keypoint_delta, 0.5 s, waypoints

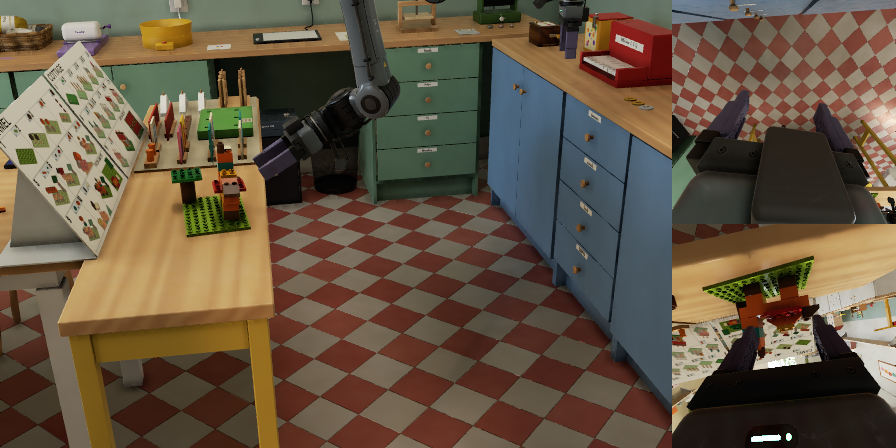R -169 522 1505, -84 48 -23, 23 -6 -97, 76. L 617 443 2146, 0 100 0, -13 0 -99, 94. Base. Camera 1389, -2 40 92, 100 4 0

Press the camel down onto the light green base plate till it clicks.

R498488501515512470497508530
